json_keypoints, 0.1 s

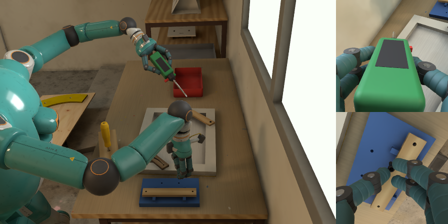R 575 -217 99, -1 1 -100, 24 -97 -2, 1, tips 0 -11 146, 12 9 148, -12 6 146. L 605 190 295, 47 -67 -57, -88 -30 -38, 35, tips 0 27 144, 12 -26 146, -12 -26 146. Base. Camera 393 -1069 870, 15 84 -52, 98 -20 -5
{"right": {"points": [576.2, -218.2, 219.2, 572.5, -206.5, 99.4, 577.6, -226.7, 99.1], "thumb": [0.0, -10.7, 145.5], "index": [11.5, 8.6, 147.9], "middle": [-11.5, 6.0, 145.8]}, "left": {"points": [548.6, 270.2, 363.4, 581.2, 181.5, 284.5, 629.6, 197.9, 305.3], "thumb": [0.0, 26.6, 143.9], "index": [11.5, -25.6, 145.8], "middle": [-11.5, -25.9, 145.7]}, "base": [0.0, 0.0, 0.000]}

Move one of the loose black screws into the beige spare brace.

{"right": {"points": [582.3, -238.4, 219.9, 580.6, -227.2, 100.0, 582.1, -247.1, 99.8], "thumb": [0.0, -9.2, 144.8], "index": [11.5, 4.0, 145.8], "middle": [-11.5, 5.7, 145.7]}, "left": {"points": [548.2, 270.5, 364.4, 587.4, 184.0, 288.4, 622.7, 196.0, 303.6], "thumb": [0.0, -8.0, 128.1], "index": [11.5, 2.2, 135.1], "middle": [-11.5, 1.9, 135.3]}}
